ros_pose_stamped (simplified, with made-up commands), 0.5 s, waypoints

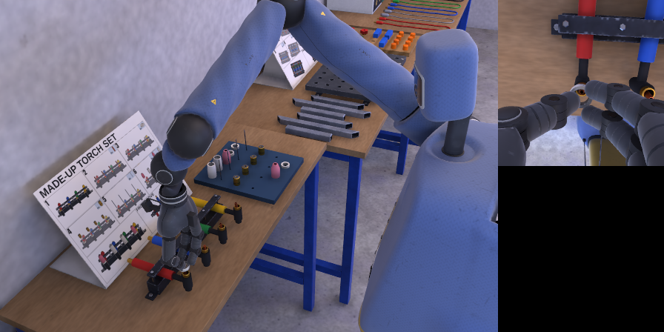R 552 304 104, 0 2 -100, 8 -100 -2, 2, tips 0 -12 176, 15 13 178, -15 11 178. Base. Camera -79 963 998, 45 -68 -58, -86 -52 -5
pose: {position: {x: 0.5516, y: 0.3045, z: 0.1042}, orientation: {x: -0.999, y: -0.038, z: -0.002, w: 0.008}}
gripper: {position: 0.0022}
thumb: {thumb_x: 0.0000, thumb_y: -0.0125, thumb_z: 0.1763}
index: {index_x: 0.0152, index_y: 0.0132, index_z: 0.1779}
middle: {middle_x: -0.0152, middle_y: 0.0113, middle_z: 0.1779}
base: {forward: 0.0000, left: 0.0000, turn_left: 0.000}

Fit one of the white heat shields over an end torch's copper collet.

pose: {position: {x: 0.5505, y: 0.3024, z: 0.0858}, orientation: {x: -0.999, y: -0.038, z: -0.003, w: 0.018}}
gripper: {position: 0.0000}
thumb: {thumb_x: 0.0000, thumb_y: -0.0072, thumb_z: 0.1737}
index: {index_x: 0.0152, index_y: 0.0087, index_z: 0.1763}
middle: {middle_x: -0.0152, middle_y: 0.0064, middle_z: 0.1759}
base: {forward: 0.0000, left: -0.0001, turn_left: 0.000}
